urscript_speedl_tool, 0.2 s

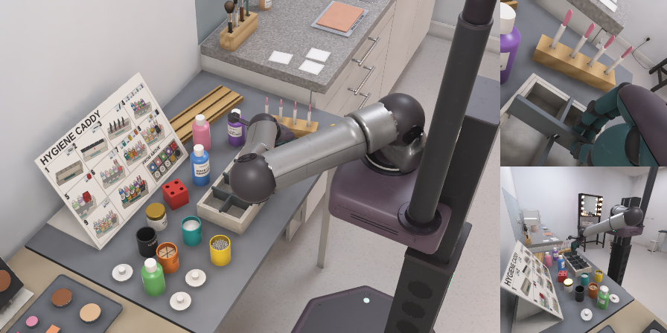R 57 1275 1329, -6 100 7, 47 -3 88, 1, tips 15 39 124, 23 56 125, 6 56 125, -10 43 56, -22 42 51. Base. Camera 1357, 0 71 71, 100 0 0

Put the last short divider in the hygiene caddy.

speedl(in_tool([0.006, 0.002, 0.016, -0.01, -0.11, -0.01]), a=5)
rq_move(255)
set_thumb([0.000, 0.000, 0.000])
set_index([0.000, 0.000, 0.000])
set_middle([0.000, 0.000, 0.000])
set_ring([0.000, 0.000, 0.000])
set_little([0.000, 0.000, 0.000])
set_base([0.000, 0.000, 0.00])
